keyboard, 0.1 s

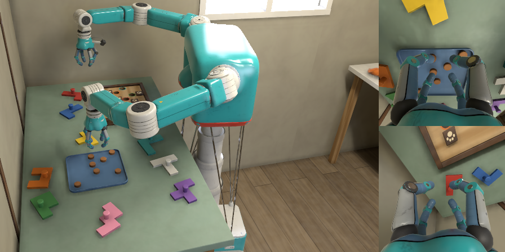R -443 822 1754, 1 100 0, -79 0 -62, 43, tips 0 -28 123, 28 0 123, 0 28 123, -28 0 123. L -304 921 1247, 0 100 -1, 46 1 89, 44, tips 0 29 123, 28 0 123, 0 -29 123, -29 0 123. Base. Camera 993, 3 55 83, 100 -6 0

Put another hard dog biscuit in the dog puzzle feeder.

L> a6 s26
